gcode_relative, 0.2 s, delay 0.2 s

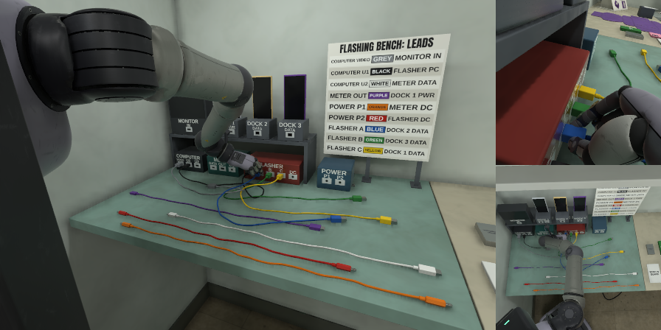R 536 -416 35, 45 -44 -77, -68 -73 2, 0, tips 6 39 100, 12 59 107, 6 38 53, -8 36 47. Base. Camera -330 -268 362, 94 -13 -33, -16 -99 -5

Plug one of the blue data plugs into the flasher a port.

M100 (thumb) -0.5 -1.3 0.8
M100 (index) -0.4 2.6 2.6
M100 (base) 0.3 -0.2 0.0
